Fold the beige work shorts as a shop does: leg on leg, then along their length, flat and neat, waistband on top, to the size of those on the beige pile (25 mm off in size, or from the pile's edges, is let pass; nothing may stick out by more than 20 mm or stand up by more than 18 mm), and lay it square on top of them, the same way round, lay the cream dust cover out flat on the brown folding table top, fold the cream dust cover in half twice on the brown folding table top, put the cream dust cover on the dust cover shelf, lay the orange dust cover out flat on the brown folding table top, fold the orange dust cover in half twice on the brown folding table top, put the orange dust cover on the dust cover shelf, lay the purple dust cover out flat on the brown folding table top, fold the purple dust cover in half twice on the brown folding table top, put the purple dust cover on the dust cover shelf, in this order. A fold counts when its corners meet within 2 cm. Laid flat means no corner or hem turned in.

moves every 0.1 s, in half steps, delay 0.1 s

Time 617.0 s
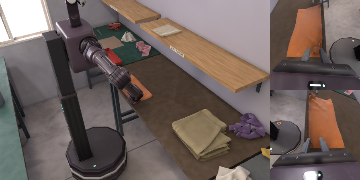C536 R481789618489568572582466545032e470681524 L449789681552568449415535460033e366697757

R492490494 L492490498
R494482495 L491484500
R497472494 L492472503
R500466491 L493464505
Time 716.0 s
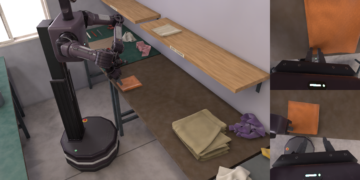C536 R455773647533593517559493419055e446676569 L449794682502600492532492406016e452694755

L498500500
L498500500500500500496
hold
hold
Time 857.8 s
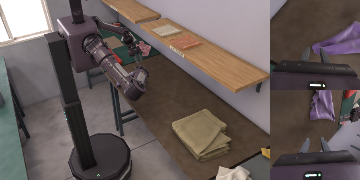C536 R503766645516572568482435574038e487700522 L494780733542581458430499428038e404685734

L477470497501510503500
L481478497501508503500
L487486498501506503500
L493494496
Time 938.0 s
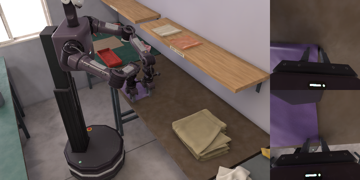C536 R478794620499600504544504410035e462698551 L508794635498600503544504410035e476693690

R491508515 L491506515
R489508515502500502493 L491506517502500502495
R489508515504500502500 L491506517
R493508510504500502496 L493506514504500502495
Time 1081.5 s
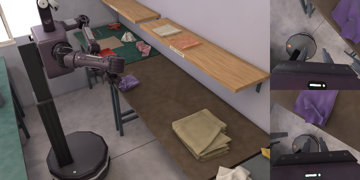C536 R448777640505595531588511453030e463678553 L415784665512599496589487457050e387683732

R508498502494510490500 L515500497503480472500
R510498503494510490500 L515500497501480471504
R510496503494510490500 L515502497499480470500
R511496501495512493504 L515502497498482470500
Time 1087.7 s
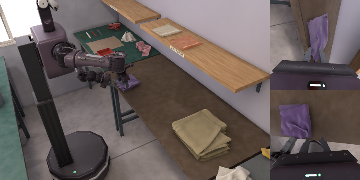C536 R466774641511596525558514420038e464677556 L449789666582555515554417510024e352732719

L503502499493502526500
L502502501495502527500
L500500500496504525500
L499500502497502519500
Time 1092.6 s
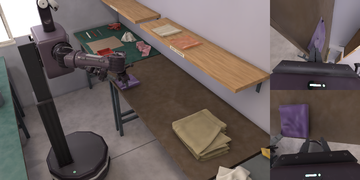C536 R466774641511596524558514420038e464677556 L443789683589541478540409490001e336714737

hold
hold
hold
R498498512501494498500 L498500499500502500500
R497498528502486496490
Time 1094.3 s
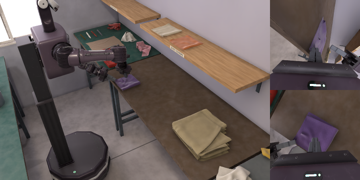C536 R467780679509594533592504462000e464680590 L443791684588541476540409490001e336714737

R502518553503484495500 L498502499
R502516553503486495500 L498502499
R501520550502488496500 L498502499
R502522548502490496500 L498504499
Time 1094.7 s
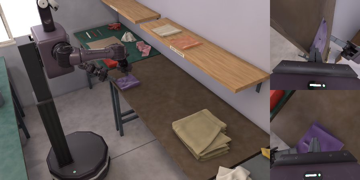C536 R467784691508593535596502473000e460684602 L443791684588541476540409490001e336715737

R501518537502494496500
R501510521501496498500
R503510508
R501512503
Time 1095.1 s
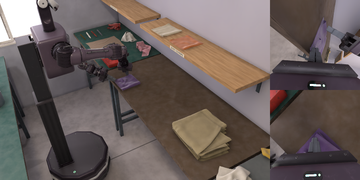C536 R467788698508593536597500478000e457687608 L443791684588540476539409490001e336715736

R499512502
R500510500
R499506497
R499502497
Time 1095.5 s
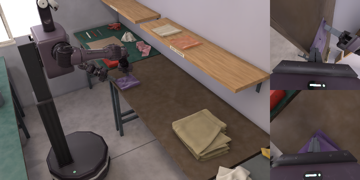C536 R468791699508593536597500478000e456689609 L443791684588540476539409490001e336715736

hold
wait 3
R500498496
Re499494502
hold
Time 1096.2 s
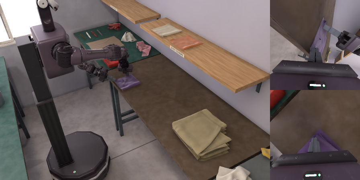C536 R468791699508593536597500477000e456688609 L443791684588540476539409490001e336715736

hold
R499500497
R499504497
R497506496
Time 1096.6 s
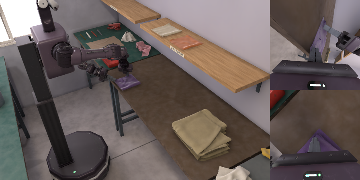C536 R468791699508593536597500478000e456689609 L443791684588540476539409490001e336715737

R496506498
hold
hold
R503500499
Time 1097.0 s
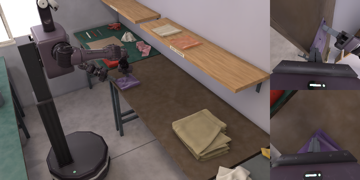C536 R467793699508593536597500478000e456689609 L443791684588540476539409490001e336715737

R504500500
R505500503
R506498505
R506498505
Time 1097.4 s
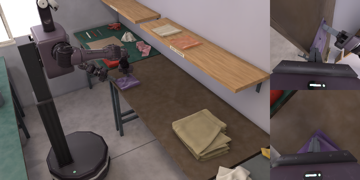C536 R468793700508593536597500478000e455690610 L443791684588540476539409490001e336715736

R507498504
R507498504
R509498505
R509498505
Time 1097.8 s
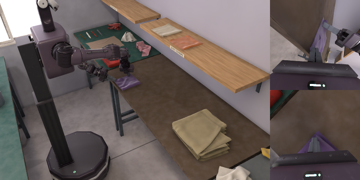C536 R470793701508593536597500478000e454690612 L443791684588540476539409490001e336715736

R507498504
R505500503
hold
R501498498
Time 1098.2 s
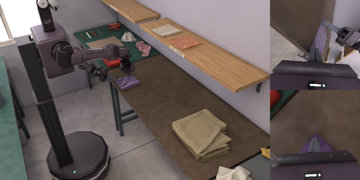C536 R472793702508593536597500478000e453690613 L443791684588540476539409490001e336715736

hold
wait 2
L498502499
L498498499
L498494499
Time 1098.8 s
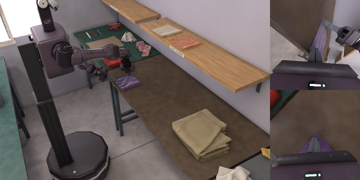C536 R472793702508593536597500478000e453690613 L443791684588541476539409490001e336715737

L497492501
L497492501
L497496501
L496498503
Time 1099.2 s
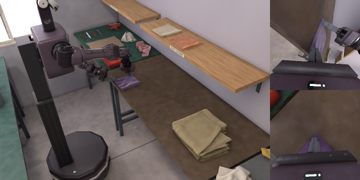C536 R472793702508593536597500478000e453690613 L443790685588541477540409490001e335714737

L496498503
L497498501500502500514
L498498499500502500508
L498498499501500498500
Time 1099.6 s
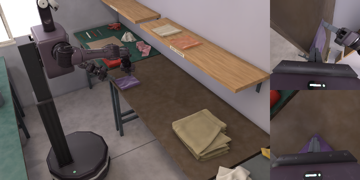C536 R472793702508593536597500478000e453690613 L442790686588541476540409489001e335713738

hold
L499500497500500500500
hold
L499498497500500500506
L499496497
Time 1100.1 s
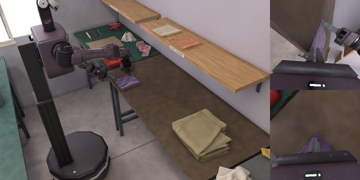C536 R472793702508593536597500478000e453690613 L442790686588541476539409489009e335713737

L501494498
L504492497
L502492496
L497494496
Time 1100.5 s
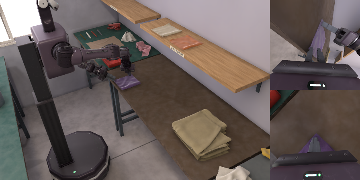C536 R472793702508593536597500478000e453690613 L443789686588541476539409490015e335713738

L494496499
L491498500
L488498501
L487498500
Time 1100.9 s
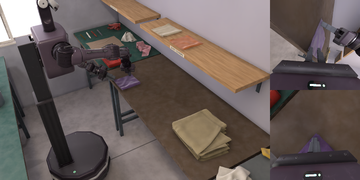C536 R472793702508593536597500478000e453690613 L441789686588541476539409489015e334712738

L487498500
L486496502
L485496503
L489498499
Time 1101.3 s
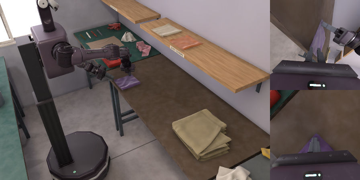C536 R472793702508593536597500478000e453690613 L438788687588541476539409489015e332711739

hold
hold
hold
R499492497 L494496499
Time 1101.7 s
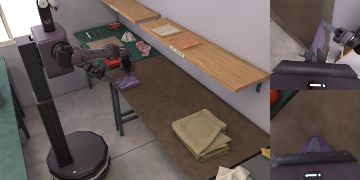C536 R472793702508593536597500478000e453690613 L438788687588541476539409490015e331711739

R497484496 L489494499
R498474495 L487494500
R497468492500500500514 L488494498
R497468489500500500507 L490492497
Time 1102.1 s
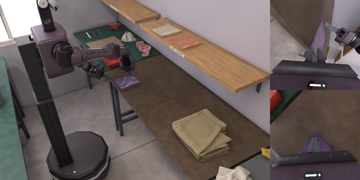C536 R472788702508593536597500478000e455687611 L435787687588541476539409490015e330709739

R497470485 L494492499500500500506
R496474478498500499500e511478488 L496494500
R497476476498500499510e511480488 L496494498
R496478473497500501500e510482485 L495496497
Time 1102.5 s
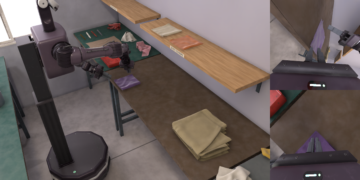C536 R471782698509593535597499477004e458683607 L434786687588541476540409490021e329708740

R495482470
R495484470497500501500 L497496496
R498486470
R499488477
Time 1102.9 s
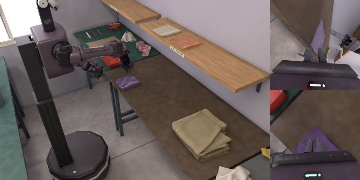C536 R471779692508594534597499477012e461679601 L433786687588541476540409490021e328708740

R498494486499500502500
R499498493
hold
hold
hold
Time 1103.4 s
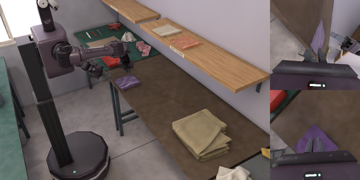C536 R470778690508594533597500477012e461679600 L433786687588541476540409490021e328708740

hold
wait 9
R499498488498506499500 L498498499
R499498477497514501506
R497498467495524502500
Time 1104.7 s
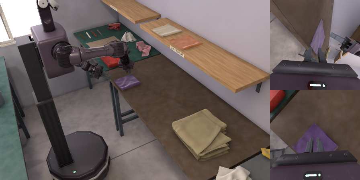C536 R470778688509594532596500472012e462679599 L433786687588541476540409490021e328708740

R494502459495530502510
R495504457495532502500
R496504455495532504514e504504488
R496504455495532504500
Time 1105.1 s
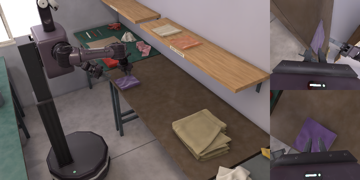C536 R470779679514596525587500450026e463680595 L433786687588541476540409490021e328708740

R496504455497532505500
R495508457499532506500
R497510458499532506506
R495516457501532507500
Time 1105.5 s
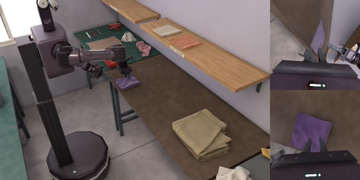C536 R469781670515597520572503430032e464682589 L433785687588541476539409490021e328708740

R494520459502532505504
R495522461502532505500e501514480
R494522463502530505500
R497518471502522505500
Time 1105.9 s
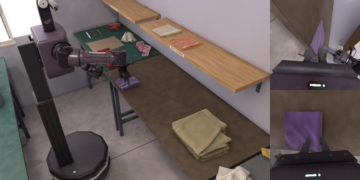C536 R468786662515597517552507415036e465685583 L433786687588541476540409490021e328708740

R496512482503512504500
R497504492502506501500
hold
hold
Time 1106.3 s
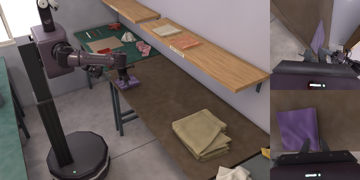C536 R468788660515597517547508412036e465687581 L433785687588541476540409490021e328708740

hold
R499502497
R500508496
R500514496
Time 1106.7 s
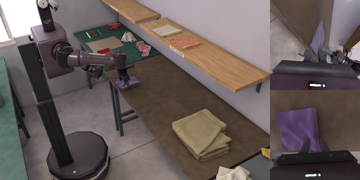C536 R468788659515597517547508412036e465687581 L433786687588541476540409490021e328708740

R499516497
R499516497
R500516496
R500512496
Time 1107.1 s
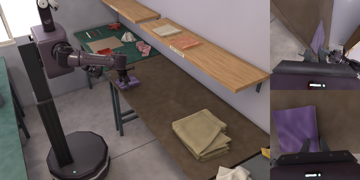C536 R468792659515597517547508412036e464689581 L433786687588541476540409490021e328708740

R499508497
hold
hold
R499500497500500500495
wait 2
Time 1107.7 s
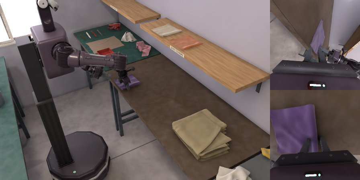C536 R468793659515597517547508412036e464690582 L433786687588541476540409490021e328708740

R499500497500500500505
hold
hold
R498500499502500501495
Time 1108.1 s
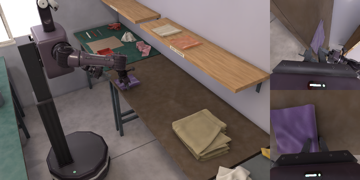C536 R468794659515597517547508412031e464690582 L433786687588541476540409490021e328708740

R497500501
R495498504500500500493
R495500506
R497500505502500501495
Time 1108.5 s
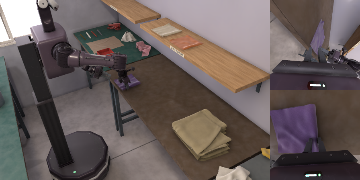C536 R467794660515597517547508412019e464690583 L433786687588541476540409490021e328708740

R497498505
R495500504502500501495
R495500504
R495500504502500501497
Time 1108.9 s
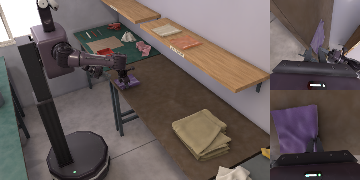C536 R467793661514597518547509412010e464691583 L433785687588541476540409490021e328708740

R495500504500500500500
R494502503498500499500
R494502503496500498500
R495502502495500497500
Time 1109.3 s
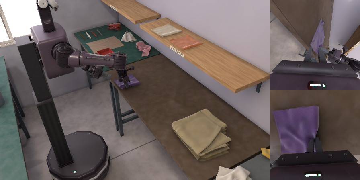C536 R467793663515597517547508412005e463691585 L433786687588541476540409490021e328708740

R496500500
R496500498496502498500
hold
hold
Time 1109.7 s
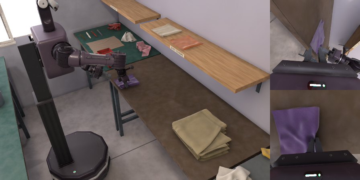C536 R466793663516598514546505411005e463691587 L433786687588541476539409490021e328708740

hold
R498500495
R500498491e502492501
R502498488
R504498484
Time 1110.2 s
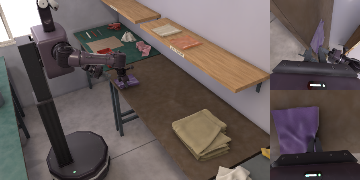C536 R466793662516598514546505411005e463690586 L433786687588541476539409490021e328708740

R505498482
R506496483
R504498484
R504498484
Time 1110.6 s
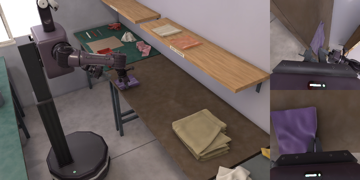C536 R468793658516598514546505411005e464689583 L433786687588541476539409490021e328708740

R501498485
R501498485
R502498483
R503498486
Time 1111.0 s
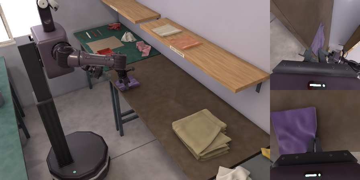C536 R468792655516598514546505411005e464689580 L433786687588541476539409490021e328708740

R501498485
R502498483
R502498483
R501498485
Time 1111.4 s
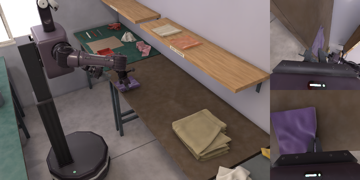C536 R469792652516598514546505411004e465688577 L433786687588541476540409490021e328708740

R501500489
R500500491
hold
hold
